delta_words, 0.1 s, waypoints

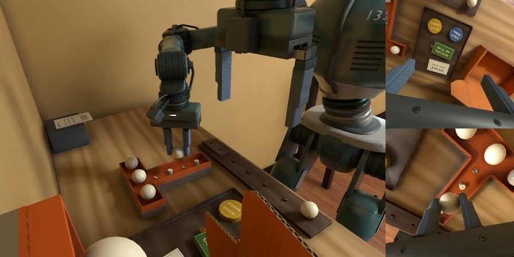R -50 349 537, -1 100 0, -98 -1 19, 31. L 81 144 336, 0 100 0, 63 0 -78, 110. Base. Camera 452, -2 48 88, 100 4 0

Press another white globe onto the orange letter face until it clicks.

R left 16 down 2 away 7 cw 1 close 31 L up 1 B500500500
